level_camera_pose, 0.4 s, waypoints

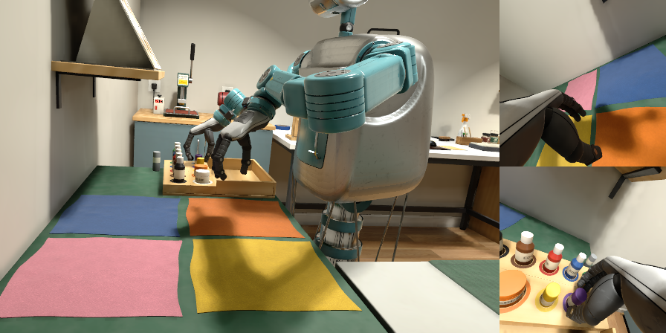R -146 266 1224, -3 98 -17, -98 0 21, 39, tips 15 19 125, 21 73 126, 4 72 126. L -20 201 820, 0 100 0, 67 0 74, 60, tips 15 -10 124, 21 -85 125, 4 -84 125. Base. Camera 1131, 2 22 97, 100 -9 0
R463567556497598483402500521039t500500500i500500500m500500500 L495550455500600500567500574060t500500500i500500500m500500500 B500500500

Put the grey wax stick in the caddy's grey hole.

R464565556497598483402500521040i500501499m500502500
